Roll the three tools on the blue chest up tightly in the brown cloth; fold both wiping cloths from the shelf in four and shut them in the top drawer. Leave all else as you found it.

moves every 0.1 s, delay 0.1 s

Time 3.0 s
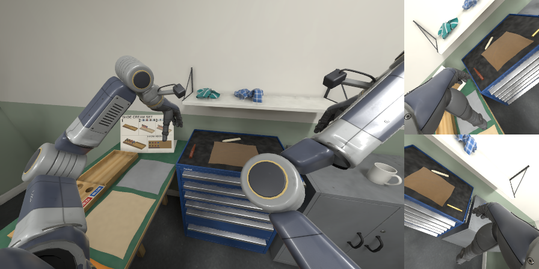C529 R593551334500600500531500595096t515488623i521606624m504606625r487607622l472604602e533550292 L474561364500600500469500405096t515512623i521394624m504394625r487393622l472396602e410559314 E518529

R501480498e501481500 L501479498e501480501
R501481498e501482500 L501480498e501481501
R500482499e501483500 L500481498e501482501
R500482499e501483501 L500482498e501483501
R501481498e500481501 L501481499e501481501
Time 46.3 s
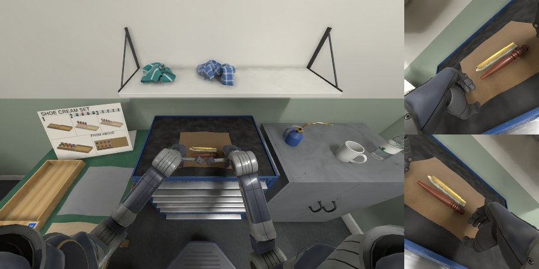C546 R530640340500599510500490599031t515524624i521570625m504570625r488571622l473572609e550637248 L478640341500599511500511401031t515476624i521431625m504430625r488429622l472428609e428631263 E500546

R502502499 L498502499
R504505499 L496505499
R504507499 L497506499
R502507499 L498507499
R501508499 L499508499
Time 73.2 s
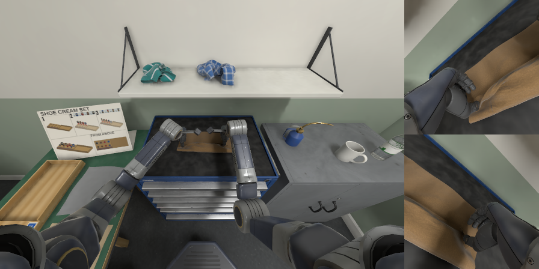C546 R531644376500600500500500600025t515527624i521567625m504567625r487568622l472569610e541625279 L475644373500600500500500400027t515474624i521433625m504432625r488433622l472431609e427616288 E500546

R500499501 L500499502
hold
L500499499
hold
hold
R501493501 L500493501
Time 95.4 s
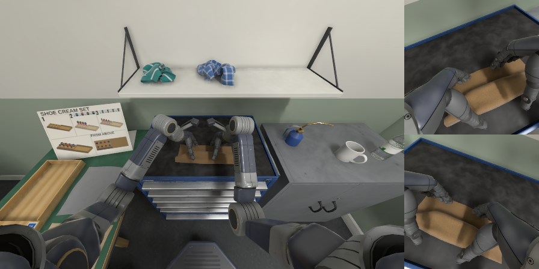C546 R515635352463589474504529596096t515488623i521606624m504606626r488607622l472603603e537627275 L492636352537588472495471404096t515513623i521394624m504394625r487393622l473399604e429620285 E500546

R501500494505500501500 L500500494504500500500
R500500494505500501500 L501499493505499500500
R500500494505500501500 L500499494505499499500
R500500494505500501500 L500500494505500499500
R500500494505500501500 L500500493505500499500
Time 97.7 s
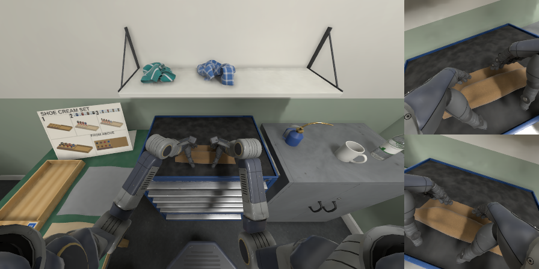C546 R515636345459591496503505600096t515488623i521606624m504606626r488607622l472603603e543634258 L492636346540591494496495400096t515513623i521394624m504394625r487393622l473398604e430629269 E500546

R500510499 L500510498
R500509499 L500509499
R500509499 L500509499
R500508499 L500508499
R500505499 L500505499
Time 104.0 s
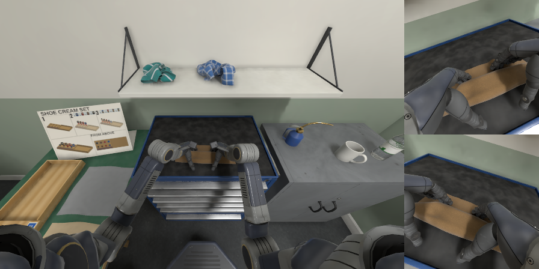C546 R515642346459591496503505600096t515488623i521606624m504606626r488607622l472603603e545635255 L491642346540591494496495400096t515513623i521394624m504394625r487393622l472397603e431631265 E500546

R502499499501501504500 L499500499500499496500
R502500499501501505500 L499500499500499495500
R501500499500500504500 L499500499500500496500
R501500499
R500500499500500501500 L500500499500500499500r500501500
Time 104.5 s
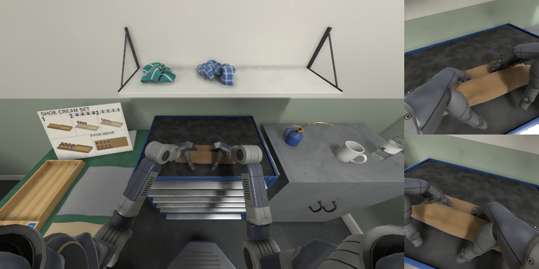C546 R515642346454588497504505600096t515488623i521606624m504606626r488607621l472603603e546636254 L491642346546588494497495400096t515513623i521394624m504394625r488393622l472397603e432632262 E500546

R500500499
Rr499500500
hold
hold
R500501499r499499500
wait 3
Rr499499501
Lr499502500
hold
Lm500506500
Rr498499500 Li500502501m500508501
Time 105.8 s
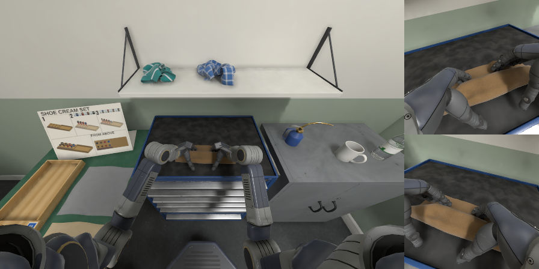C546 R515642346453588498504504600096t515488623i521606624m504606626r488607622l472603603e546636254 L491642346547588494497495400096t515513623i521394624m504395625r487394621l472397603e432632262 E500546

Lm500508501
Li500501500m500508500
R500501499 Li501499499m500508500
Li501497499m500508500
Li500497499m500508500
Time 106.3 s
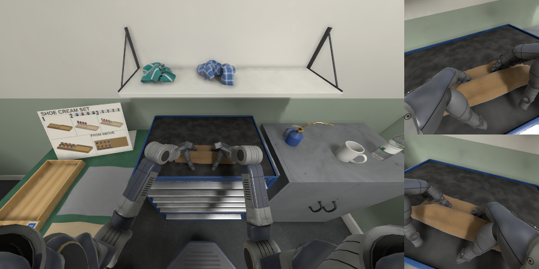C546 R515642346453588498504504600096t515488623i521606624m504606626r487607621l472603603e546636254 L491642346547588494497495400094t515513623i522398626m504408626r487394621l472397603e432632262 E500546

Rr499499501 Li500497499
Li500497499m500504499
hold
hold
Li500499500
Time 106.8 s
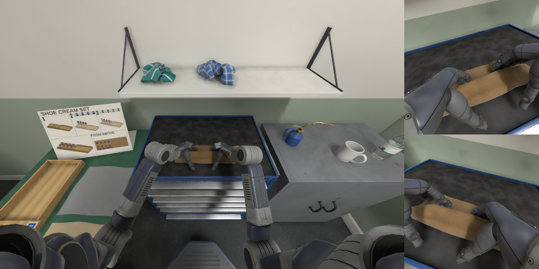C546 R515642346453588498504504600096t515488623i521606624m504606626r487607622l472603603e546636254 L491642346547588494497495400093t515513623i522394624m504414625r487394621l472397603e432632262 E500546

Li500501500
hold
Li500503501
Li500505501
Ri500497501m500495500
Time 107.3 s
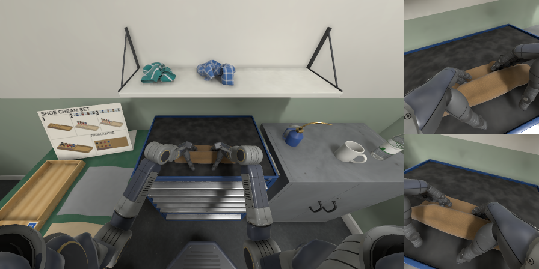C546 R515642346453588498504504600096t515488623i521606624m504606626r487607622l472603603e546636254 L491642346547588494497495400092t515513623i522397625m504414625r487394621l472397603e432632262 E500546

Ri500493502m499492501
Ri501492502m499492501 Li500504501
Ri501492502m499492501 Li500505501
Ri501492502m500492500
Ri500492501m500492500
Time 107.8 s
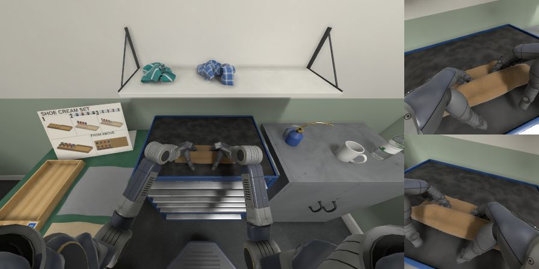C546 R515642346453588498504504600092t515488623i522595627m503594627r487607622l472603603e546636254 L491642346547588494497495400088t515513623i522405626m504414625r487394621l472397603e432632262 E500546

Ri500492501m500492500 Li500502500
Ri499492501m500492500
Ri499492501m500492500
Rm501492499 Li500502500
Ri500497500m501493499
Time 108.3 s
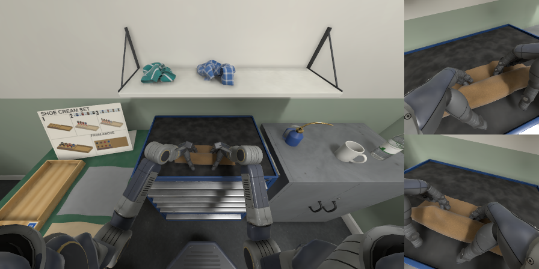C546 R515642346453588498504504600080t515488623i521584628m503582626r488607622l472603603e546636254 L491642346547588494497495400087t515513623i522407626m504414625r487394621l472397603e432632262 E500546

Rm500493499
Rm500494500 Li500502500
Ri500499500m500494500
hold
Li500502499
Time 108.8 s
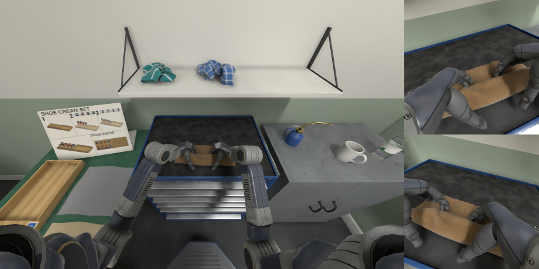C546 R515642346453588498504504600075t515488623i521582628m504574626r488607622l472603603e546636254 L491642346547588494497495400086t515513623i521410626m504414625r487394621l472397603e432632262 E500546

hold
Li500502499
Li500503500
hold
hold
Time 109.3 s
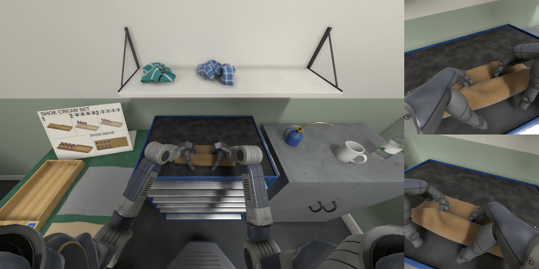C546 R515642346453588498504504600075t515488623i521582628m504574626r488607622l472603603e546636254 L491642346547588494497495400084t515513623i521414625m504414625r487394621l472397603e432632262 E500546

hold
hold
hold
hold
hold
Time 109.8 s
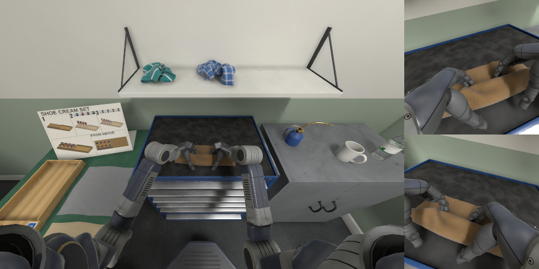C546 R515642346453588498504504600075t515488623i521582628m504573626r488607622l472603603e546636254 L491642346547588494497495400083t515513623i521414626m504414625r487394621l472397603e432632262 E500546

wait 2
Li500508500m500505500
Li501505500m499504501
Li500505500
Li500504500m499504501
Li500504501m500505501
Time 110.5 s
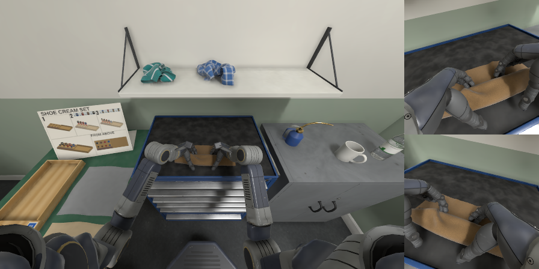C546 R515642346453588498504504600075t515488623i521582628m504573626r488607622l472603603e546636254 L491642346547588494497495400079t515513623i522420626m503418626r487394621l472397603e432632262 E500546

Li500504500m500505500
Li500505500m500505500
Li500506500m500506500
Lm500505500
Li500505500m501506500
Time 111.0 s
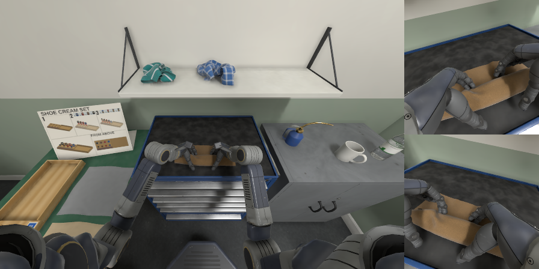C546 R515642346453588498504504600075t515488623i521582628m504573626r488607622l472603603e546636254 L491642346547588494497495400071t515513623i522427626m503426627r487394621l472397603e432632262 E500546

Li499506499m501506499
Li499506499m500506499
Lm500505499
hold
hold
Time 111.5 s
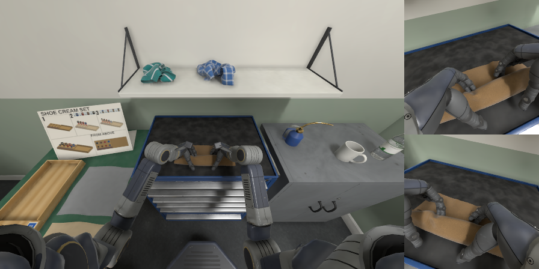C546 R515642346453588498504504600075t515488623i521582628m504573626r488607622l472603603e546636254 L491642346547588494497495400064t515513623i521434625m504434626r487394621l472397603e432632262 E500546

Li500501500
hold
Ri500503499m500495500
Ri501492500m499496501
Ri502492500m499496501
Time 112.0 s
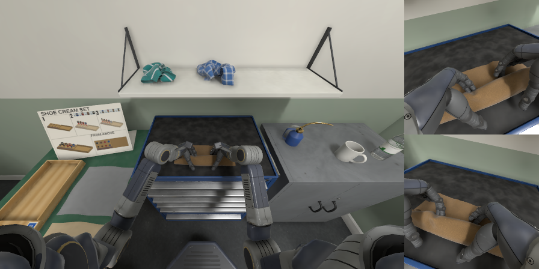C546 R515642346453588498504504600073t515488623i522582628m504570626r488607622l472603603e546636254 L491642346547588494497495400063t515513623i521435625m504435625r487394621l472397603e432632262 E500546

Ri501492500m500495500
Ri500492499m500494499
Ri499492499m500494499
Ri499492499m500494499
Ri500493499m501494499
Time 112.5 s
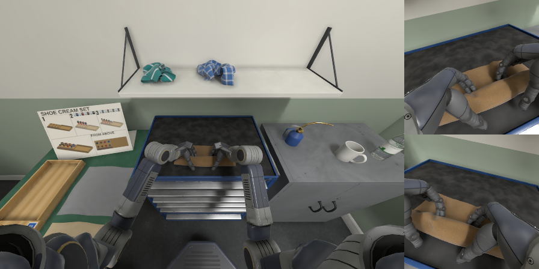C546 R515642346453588498504504600062t515488623i522567627m503564626r488607622l472603603e546636254 L491642346547588494497495400063t515513623i521435625m504435625r487394621l472397603e432632262 E500546

Ri500493498m501494498
Ri500493498m501494498
Ri499494499m500494498
Ri499496499m500495498
Ri499495499m500495498
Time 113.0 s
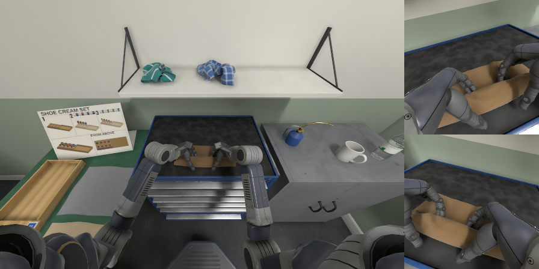C546 R515642346453588498504504600054t515488623i521558625m504555624r488607622l472603603e546636254 L491642346547588494497495400063t515513623i521435625m504435625r487394621l472397603e432632262 E500546

Ri500495499m500495499
Ri500495499m500496499
Ri500495498
Ri499495498
hold
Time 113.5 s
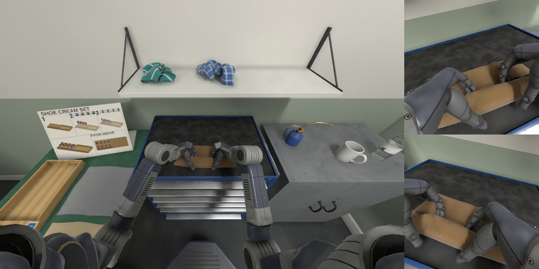C546 R515642346453588498504504600048t515488623i521551623m504550622r488607622l472603603e546636254 L491642346547588494497495400063t515513623i521435625m504435625r487394621l472397603e432632262 E500546

Li501503500m500505499
Ri500499500
Li501503500m500505499
Li500504500m500505499
Li500504500m500505499
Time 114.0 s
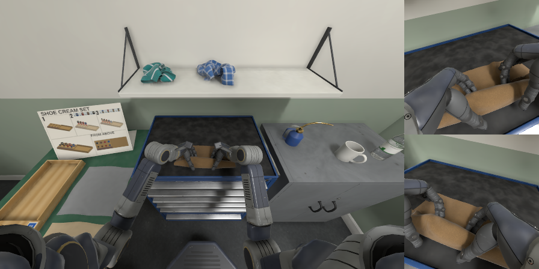C546 R515642346453588498504504600047t515488623i521550623m504550622r488607622l472603603e546636254 L491642346547588494497495400058t515513623i522439625m504441624r487394621l472397603e432632262 E500546

Li499504499m500505499
Li499505499m500505499
Li499505498m500505498
Li500505499
Li500505499m500503499
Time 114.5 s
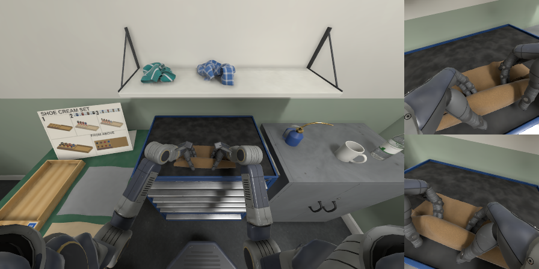C546 R515642346453588498504504600047t515488623i521550623m504550622r488607622l472603603e546636254 L491642346547588494497495400050t515513623i521446624m504449622r487394621l472397603e432632262 E500546

Li500504499
hold
hold
hold
Rm501493496
hold
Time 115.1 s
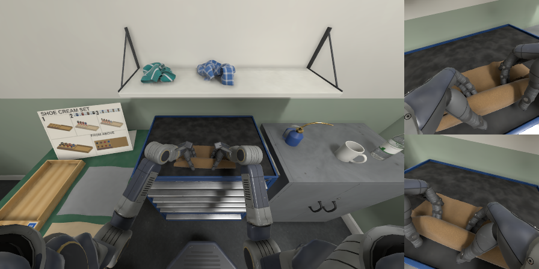C546 R515642346453588498504504600047t515488623i520549623m504550622r488607622l472603603e546636254 L491642346547588494497495400048t515513623i521450623m504450622r487394621l472397603e432632262 E500546

Rm500494496
Rm500495496
hold
Rm500497497
Rm500498498
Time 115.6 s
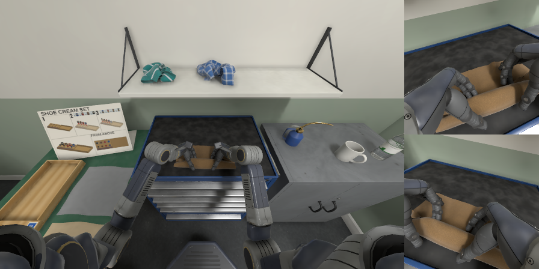C546 R515642346453588498504504600042t515488623i520549623m505541616r488607622l472603603e546636254 L491642346547588494497495400048t515513623i521450623m504450622r487394621l472397603e432632262 E500546

Rm500499498
Rm500499498
Rm500499498
Rm500499498
Rm500499498
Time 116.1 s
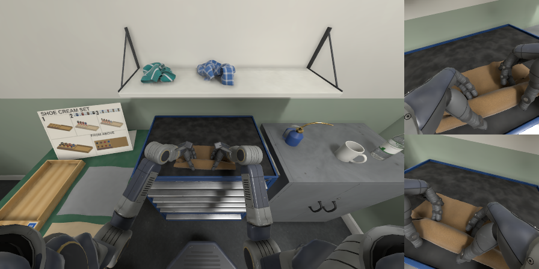C546 R515642346453588498504504600041t515488623i521549623m505539612r488607622l472603603e546636254 L491642346547588494497495400048t515513623i521450623m504450622r487394621l472397603e432632262 E500546

Rm500499498
Rm500499498
Rm500499498 Lm501506496
hold
Rm500500498 Lm501506496
Lm500505496
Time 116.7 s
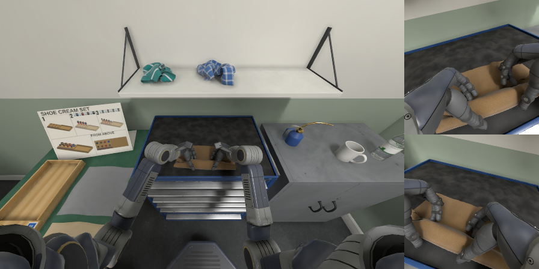C546 R515642346453588498504504600040t515488623i521549623m505537609r488607622l472603603e546636254 L491642346547588494497495400045t515513623i521450623m505456618r487394621l472397603e432632262 E500546

Rm500500498
Rm500499498 Lm500503497
Rm500499498 Lm499502497
Rm500499498 Lm500502497
Rm501500498
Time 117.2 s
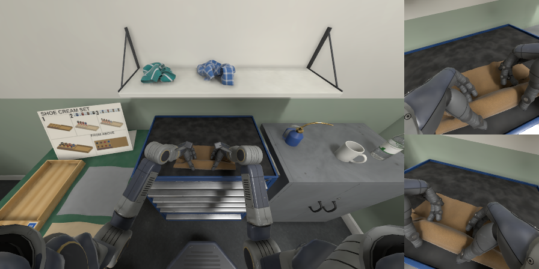C546 R515642346453588498504504600040t515488623i521549623m505536605r488607622l472603603e546636254 L491642346547588494497495400042t515513623i521450623m505461613r487394621l472397603e432632262 E500546

Rm501500498 Lm500501497
Rm500500498
Rm500500498 Lm500501497
Rm500499498 Lm500501497
Rm500500498
Lm500501497
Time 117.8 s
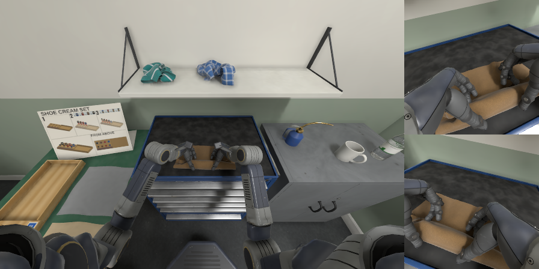C546 R515642346453588498504504600040t515488623i521549623m505536601r488607622l472603603e546636254 L491642346547588494497495400041t515513623i521450623m505463607r487394621l472397603e432632262 E500546

Rm500500499
Lm501501497
R500501500 L500499500
R500500501 L500498500m500501497
R500499503 L500496502
R500497504 L501495504m500501497
R500496506 L501496506
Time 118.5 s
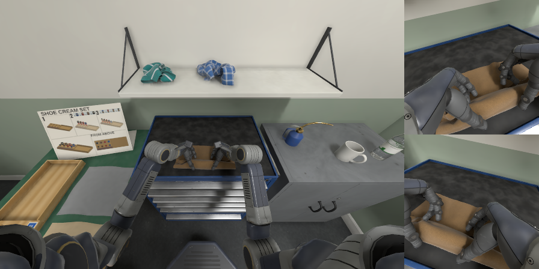C546 R515642347453588498504505600040t515488623i520549623m506536601r487606622l472603603e545635255 L491641347547588494497495400041t515513623i521450623m505464603r487394621l472397603e431631264 E500546

R500495506 L500496506
R500495505 L500495505m500500499
R500495505 L500495505
R500495506 L500496505500500500500
R501496506 L500496505
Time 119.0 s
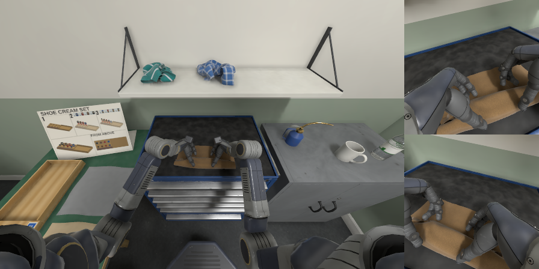C546 R515639350453588497504505600040t515488623i521549623m506536601r487606622l472603603e543634260 L491639351547588494497495400040t515513623i521450623m505464601r487394621l472397603e430630268 E500546

R501497506 L500496506
R500497507 L501497507
R500497507 L500497508
R500498506 L500497507
R500498504 L501498503
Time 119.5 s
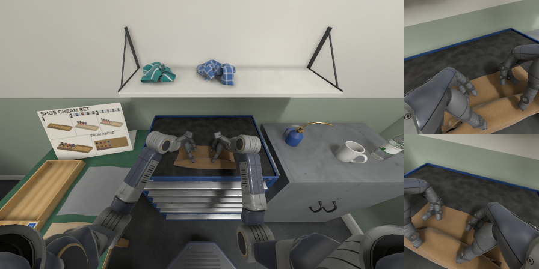C546 R515638355453588497504505600040t515488623i521549623m506536601r487606622l472603603e542633264 L491637355547588494497495400040t515513623i521450623m505464601r487394621l472397603e429627273 E500546

hold
L500500499
hold
hold
hold
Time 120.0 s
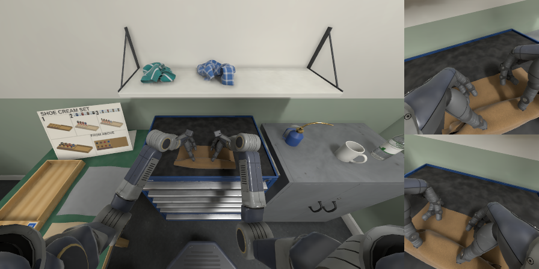C546 R515638355453588497504505600040t515488623i520549623m506536601r487606622l472603603e542632264 L491637356547588494497495400040t515513623i521450623m505464601r487394621l472397603e429627273 E500546

Lt499506498i500497500m500496505
Li499497500
Li499493503m500495505
Li499493503m500495505
Li500493503m500495505
Li500492502m499495505
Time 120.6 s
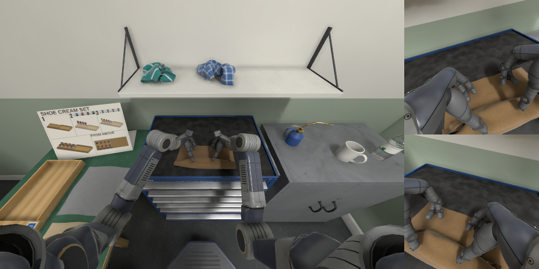C546 R515638355453588497504505600040t515488623i520549623m506536601r487606622l472603603e542632264 L491637356547588494497495400054t514518621i520442626m505457609r487394621l472397603e429627273 E500546

L500499499i500492502m499495505
Li500492501m500494504
Li500492501m500494504
Li500492501m500494504
Li500492501m500494504
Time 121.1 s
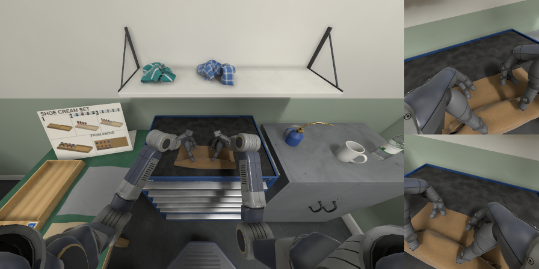C546 R515638355453588497504505600040t515488623i521549623m506536601r487606622l472603603e542632264 L491637356547588494497495400065t514519621i520429628m505448616r487394621l472397603e429627273 E500546

Li500492501m500494504
Rt500497499i500505501m500504505 Li500492500m500494503
Rt499493497i500503500 Li500492500m500493503
Ri499505501m499505505 Li500492500m500493503
Ri499507503m499505505 Li500492500m500493503
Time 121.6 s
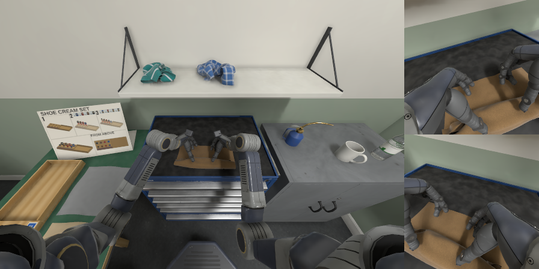C546 R515638355453588497504505600049t514483621i520553623m505540605r487606622l472603603e542632264 L491637356547588494497495400076t514519621i520416629m505438621r487394621l472397603e429627273 E500546

Rt501500500i499507502m500505505 Li501492499m500493503
Rt501502501i500508502m500505505 Li501493499m500493503
Ri500508502m501505504 Lm500493502
Rt500500501i500508501m501506504 Lm500493502
Rt500499500i500508501m500506504 Li500495499m500493502
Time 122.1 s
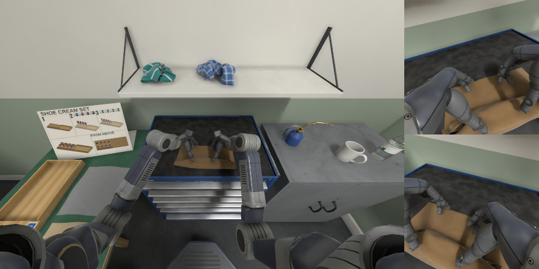C546 R515638355453588497504505600058t515483621i520565627m506548613r487606622l472603603e542632264 L491637356547588494497495400086t514519621i521407628m505427625r487394621l472397603e429627273 E500546

Rt500498499i500508501m500506504 Li500494499m500492502
Ri500508501m500506504 Lm500492502
Ri500508501m499506504 Li500495499m500492501
Rt499500500i500508500m499506503 Li500495499m500492501
R500499498t500502501i500508500m499507503 L500499498i500495499m500492501
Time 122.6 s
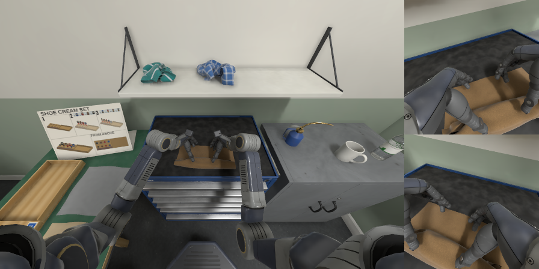C546 R515638355453588497504505600071t515482620i520577628m505558619r487606622l472603603e542632264 L491637356547588494497495400096t514519621i521400626m505415628r487394621l472397603e429627273 E500546

R500498491i500508500m500507503 L500499491i500494498m500492500
R500498484t500500501i500508500m500507503 L500499484m500493500
R500498481t500499500i500508500m500507503 L501499481i500497499m500494499
R501498481t500498499i500508499m500507502 L501498481m500494499
R501498482i500508499m500507502 L500499482m500494499e500504489
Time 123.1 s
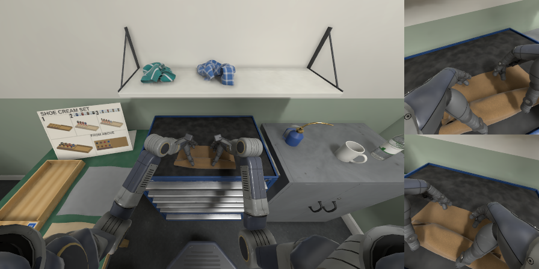C546 R515637348453588498504505600083t515482621i520590628m505569623r487606622l472603603e544634258 L491637349547588494497495400096t514519620i521394624m505404628r487394621l472397603e431630267 E500546

R500499482i500508499m500507502 L500500483m500494499
R500500482i501507499m500507502 L500499483m500494499
R500500482t500501500i501508498m500507501 L501500482m500494498
R500502483t500501501i501507498m500508501 L500503482m499495498
R500506484t500502501i500506498m500508501 L500507484
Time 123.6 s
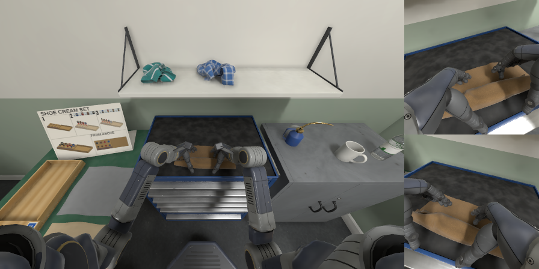C546 R515637339453588498504505600094t515482621i521603625m505580626r487606622l472603603e547636250 L491637339547588494497495400096t514519620i521394624m504395625r487394621l472397603e433633258 E500546

R500511489t500501501m500508501 L500511490
R500514494t500499500m500508501 L501514495
R500510498t500498499m500508500 L500510498
Rm500508500
R500502499m500508500
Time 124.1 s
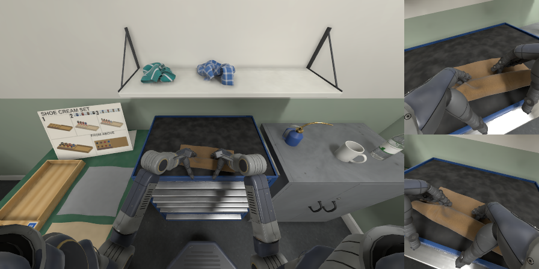C546 R515642336453588498504504600096t515482621i521604625m505593627r487606622l472603603e550637246 L491642337547588495497496400096t514519621i521394624m504393625r487394621l472397603e436635252 E500546

Rt499500500m499508499
Rt500501500m499508499
R500502500t500500501m500507499
R500502503m500506499 L500501501
R500502505 L500501502
